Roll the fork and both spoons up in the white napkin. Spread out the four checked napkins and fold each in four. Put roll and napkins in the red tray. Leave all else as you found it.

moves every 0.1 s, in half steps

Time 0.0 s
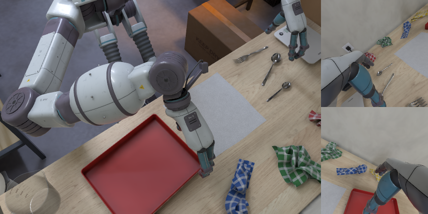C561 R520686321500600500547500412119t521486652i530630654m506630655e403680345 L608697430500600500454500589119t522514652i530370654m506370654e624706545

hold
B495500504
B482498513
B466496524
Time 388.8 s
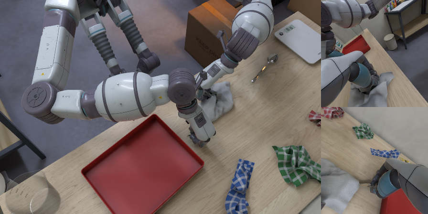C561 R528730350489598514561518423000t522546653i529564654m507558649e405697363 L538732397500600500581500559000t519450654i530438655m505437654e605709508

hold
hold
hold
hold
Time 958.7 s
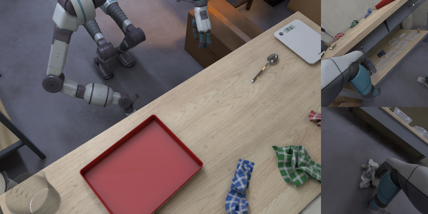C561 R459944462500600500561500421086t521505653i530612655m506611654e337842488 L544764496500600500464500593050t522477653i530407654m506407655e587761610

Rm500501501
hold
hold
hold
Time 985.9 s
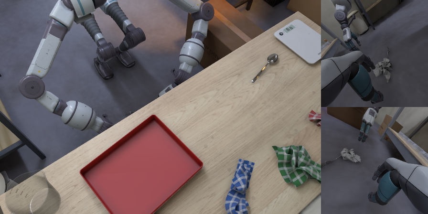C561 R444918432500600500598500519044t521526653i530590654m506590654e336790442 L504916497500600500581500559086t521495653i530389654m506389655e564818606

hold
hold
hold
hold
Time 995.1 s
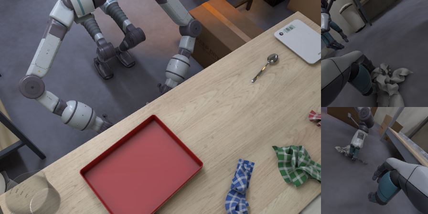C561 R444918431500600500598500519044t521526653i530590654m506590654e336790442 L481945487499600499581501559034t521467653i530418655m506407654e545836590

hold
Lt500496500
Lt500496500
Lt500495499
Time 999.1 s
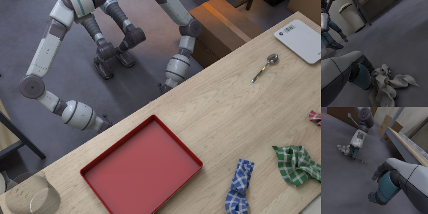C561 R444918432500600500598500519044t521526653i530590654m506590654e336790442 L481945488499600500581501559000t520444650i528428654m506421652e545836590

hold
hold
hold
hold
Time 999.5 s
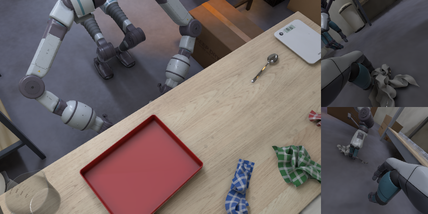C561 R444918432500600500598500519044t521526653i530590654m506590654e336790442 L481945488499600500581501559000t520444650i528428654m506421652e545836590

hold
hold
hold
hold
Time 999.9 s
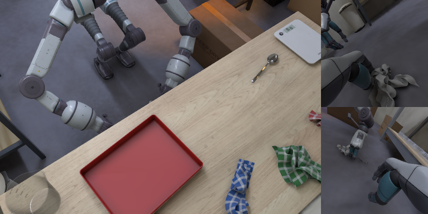C561 R444918432500600500598500519044t521526653i530590654m506590654e336790442 L481945488499600500581501559000t520444650i528428654m506421652e545836590

hold
hold
hold
hold
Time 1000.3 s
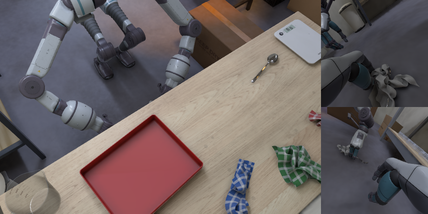C561 R444918432500600500598500519044t521526653i530590654m506590654e336790442 L481945488499600500581501559000t520444650i527428654m506421652e545836590

hold
hold
hold
hold
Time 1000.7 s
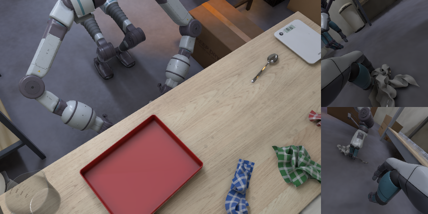C561 R444918432500600500598500519044t521526653i530590654m506590654e336790442 L481945488499600500581501559000t520444650i527428654m506421652e545836590

hold
hold
hold
hold
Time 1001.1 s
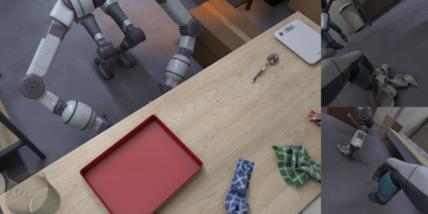C561 R444918432500600500598500519044t521526653i530590654m506590654e336790442 L481945488499600500581501559000t520444650i527428654m506421652e545836590

hold
hold
hold
hold
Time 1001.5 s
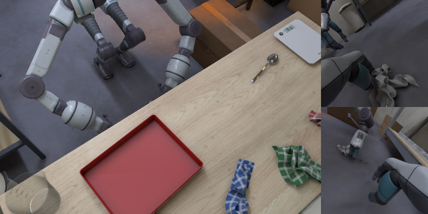C561 R444918432500600500598500519044t521526653i530590654m506590654e336790442 L481945488499600500581501559000t520444650i527428654m506421652e545836590

hold
hold
hold
hold
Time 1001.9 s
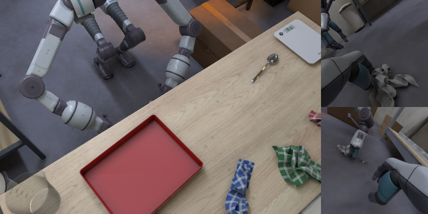C561 R444918432500600500598500519044t521526653i530590654m506590654e336790442 L481945488499600500581501559000t520444650i527428654m506421652e545836590

hold
hold
hold
hold
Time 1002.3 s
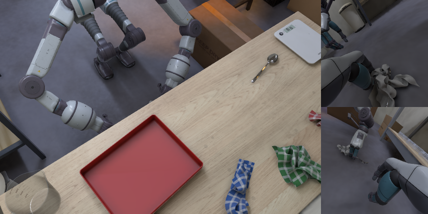C561 R444918432500600500598500519044t521526653i530590654m506590654e336790442 L481945488499600500581501559000t520444650i527428654m506421652e545836590

hold
hold
hold
hold
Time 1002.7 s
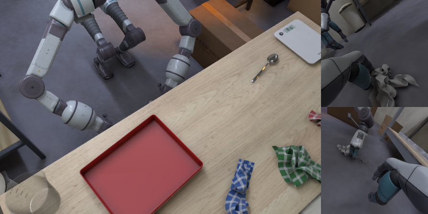C561 R444918432500600500598500519044t521526653i530590654m506590654e336790442 L481945488499600500581501559000t520444650i527428654m506421652e545836590

hold
hold
hold
hold
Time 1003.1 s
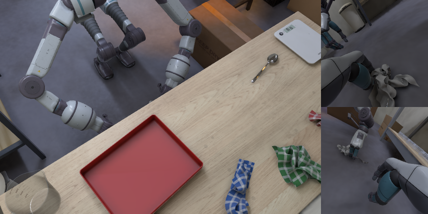C561 R444918432500600500598500519044t521526653i530590654m506590654e336790442 L481945488499600500581501559000t519444650i527428654m506421652e545836590

hold
hold
hold
hold
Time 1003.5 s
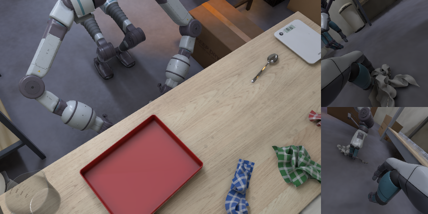C561 R444918432500600500598500519044t521526653i530590654m506590654e336790442 L481945488499600500581501559000t519444650i527428654m506421652e545836590

hold
hold
hold
hold
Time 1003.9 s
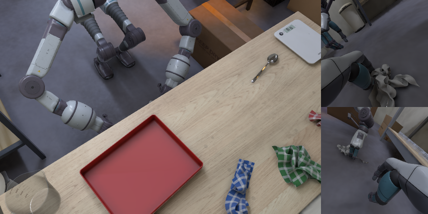C561 R444918432500600500598500519044t521526653i530590654m506590654e336790442 L481945488499600500581501559000t519444650i527428654m506421652e545836590

hold
hold
hold
hold
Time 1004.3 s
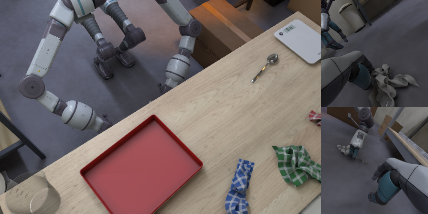C561 R444918432500600500598500519044t521526653i530590654m506590654e336790442 L481945488499600500581501559000t519444650i527428654m506421652e545836590

hold
hold
hold
hold
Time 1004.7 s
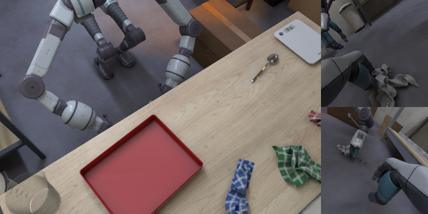C561 R444918432500600500598500519044t521526653i530590654m506590654e336790442 L481945488499600500581501559000t519444650i527428654m506421652e545836590

hold
hold
hold
hold
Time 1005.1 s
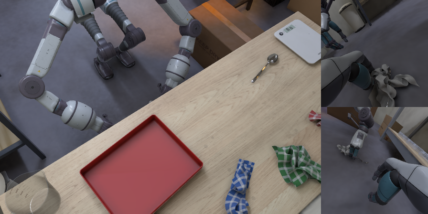C561 R444918432500600500598500519044t521526653i530590654m506590654e336790442 L481945488499600500581501559000t519444650i527428654m506421652e545836590

hold
hold
hold
hold
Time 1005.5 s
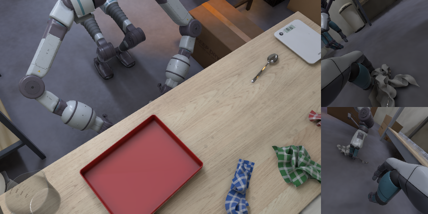C561 R444918432500600500598500519044t521526653i530590654m506590654e336790442 L481945488499600500581501559000t519444650i527428654m506421652e545836590

hold
hold
hold
hold
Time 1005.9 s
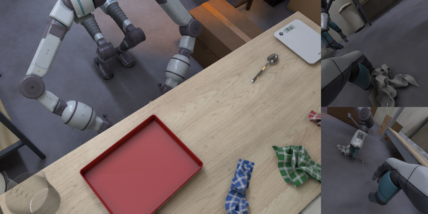C561 R444918432500600500598500519044t521526653i530590654m506590654e336790442 L481945488499600500581501559000t519444650i527428654m506421652e545836590

hold
hold
hold
hold
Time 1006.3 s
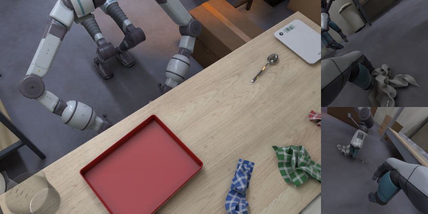C561 R444918432500600500598500519044t521526653i530590654m506590654e336790442 L481945488499600500581501559000t519444650i527428654m506421652e545836590

hold
hold
hold
hold
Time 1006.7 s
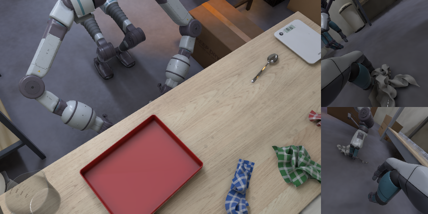C561 R444918432500600500598500519044t521526653i530590654m506590654e336790442 L481945488499600500581501559000t519444650i527428654m506421652e545836590

hold
hold
hold
hold
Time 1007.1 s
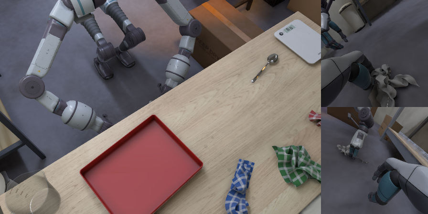C561 R444918432500600500598500519044t521526653i530590654m506590654e336790442 L481945488499600500581501559000t519444650i527428654m506421652e545836590

hold
hold
R519506514500494500500t500502500i500499500
R541512530500486500500t500505500i500496500m500496500
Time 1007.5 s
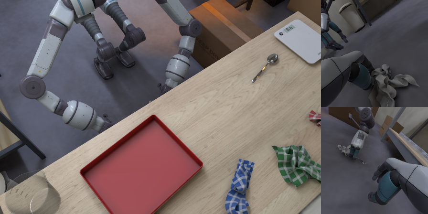C561 R447919433500600500598500522043t522527653i530590654m506590654e337791442 L481945488499600500581501559000t519444650i527428654m506421652e545836590

R560518546500482500500e553524489
R567522553500480500500t500499500i500499500m500500501e566524486
R575524557500480500500t500506499i500497499m500499500
R577526559500482500500t500500501i500499500
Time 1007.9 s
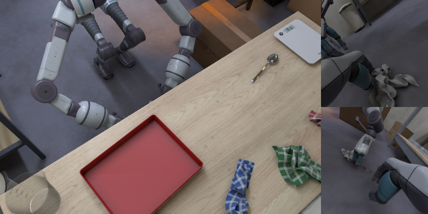C561 R461923444500600500593500535035t522531653i530586654m506587654e350796439 L481945488499600500581501559000t519444650i527428654m506421652e545837590

R573528559500486500500t500502500i500499500
R567528555500492500500t501509498i500494499m500496499e568526498
R564526550t499500500i500499500m500499500e571520497
R562526548t500504499i500499500m500499500
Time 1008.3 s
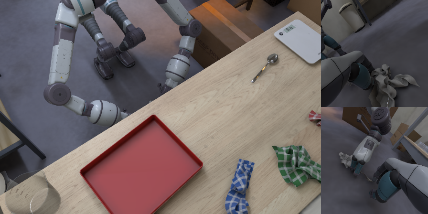C561 R476929456500600500592500540029t522535652i530583654m506584654e365803439 L481945488499600500581501559000t519444650i527428654m506421652e545837590

R554530545t499495501i500503501m500501501
R544532540
R529532529
R515536515e527520511
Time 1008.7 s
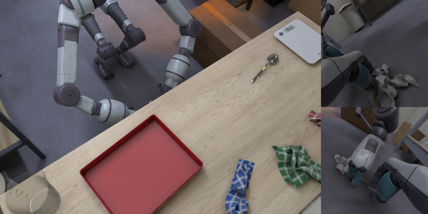C561 R484936463500600500592500540033t521531653i530585654m506585655e375808441 L481945488499600500581501559000t519444650i527428654m506421652e545837590

R505538509
R501542506
R499538506
R500530502
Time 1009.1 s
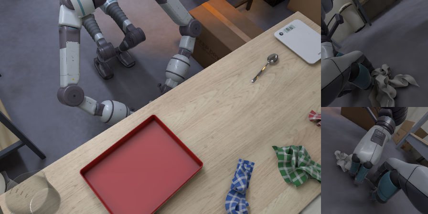C561 R484943464500600500592500540034t521531653i530585654m506585655e378814444 L481945488499600500581501559000t519444650i527428654m506421652e545837590

R498518500
hold
hold
hold
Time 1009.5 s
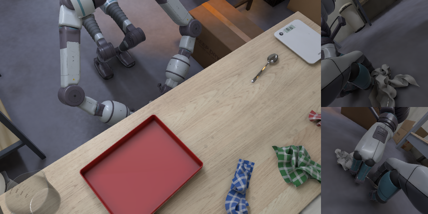C561 R484945464500600500592500540034t521531653i530585654m506585655e378815446 L481945488499600500581501559000t519444650i527428654m506421652e545837590

hold
hold
hold
hold
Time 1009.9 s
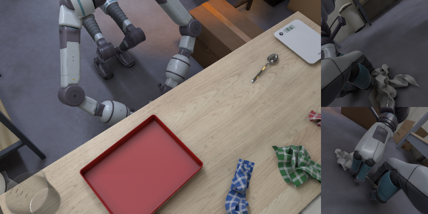C561 R484945464500600500592500540034t521531653i530585654m506585655e378815445 L481945488499600500581501559000t519444650i527428654m506421652e545837590

Rt500502500i500498500m500497500
Rt500505500i500496500m500495500
Ri500495500m500495500
Rt500504500i500495500m500495500
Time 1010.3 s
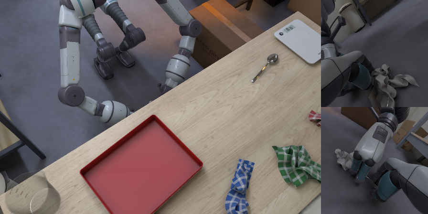C561 R484945464500600500592500540025t521536653i530581655m506580655e378815445 L481945488499600500581501559000t519444650i527428654m506421652e545837590

Rt500503500i500495500m500495500
Rt500503500i500495500m500495500
Rt500503500i500495500m500495500
Rt500504500i500495500m500495500
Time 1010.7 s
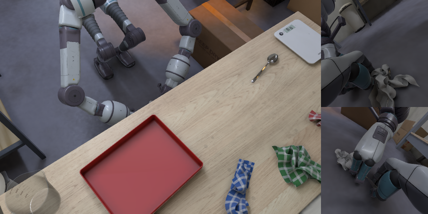C561 R484945464500600500592500540015t521539653i530575655m506574655e378815445 L481945488499600500581501559000t519444650i527428654m506421652e545837590

Rt500504500i500501500m500494500
Rt500504500m499494500
Rt500504501m499494500
Rt500504500m500498499
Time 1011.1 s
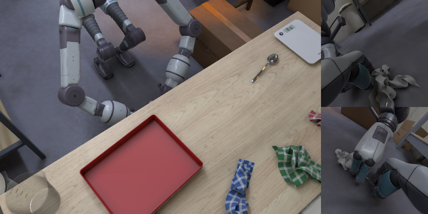C561 R484945464500600500592500540008t522544654i530577655m505567655e378815445 L481945488499600500581501558000t519444650i527428654m506421652e545837590

Rt500505500m500500499
Rt500506500
hold
Rt500502499i500498499m500499499
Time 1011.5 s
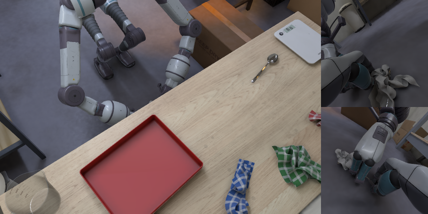C561 R484945464500600500592500540004t522549654i530577655m505569655e378815445 L481945488499600500581501558000t519444650i527428654m507421652e545837590

Rt501513495i499490497m501494498
Rt503525489i499483494m501490495
Rt504531485i499480492m501488494
Rt503529486i500483493
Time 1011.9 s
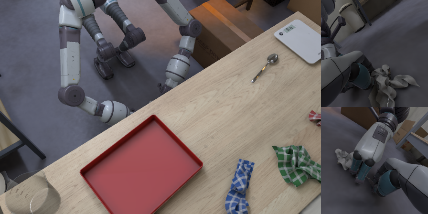C561 R484945464500600500592500540000t522551652i529572653m506568654e378815446 L481945488499600500581501559000t519444650i527428654m507421652e545837590

Rt502522491i500487496m501490496
Rt501519492i501489496m501491496
hold
Rt501520492
